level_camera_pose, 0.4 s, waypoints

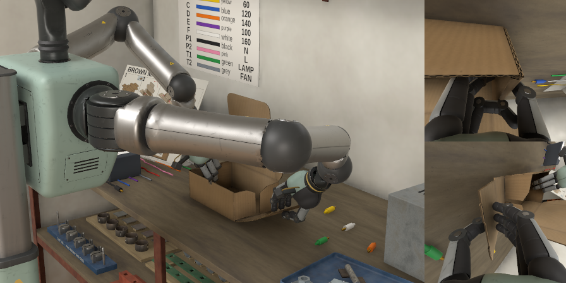R 172 668 1596, -41 67 62, -37 -74 56, 4, tips 0 -17 145, 23 4 147, 0 4 147, -23 7 146. L -11 693 1879, 30 90 33, -59 -10 80, 5, tips 0 16 148, 23 -6 142, 0 -6 147, -23 25 83. Base. Camera 1591, 0 30 96, 100 1 0
R543667649459567562463426556004t500500500i500500500m500500500r500500500 L497673720530590533441490580005t500500500i500500500m500500500r500500500 B500500500

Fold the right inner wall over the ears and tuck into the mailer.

R543667649459567562463426556000t500531482i500483490m500483491r500485492 L497676720530590531442492581000t500487496i500503499m500507498r500498511
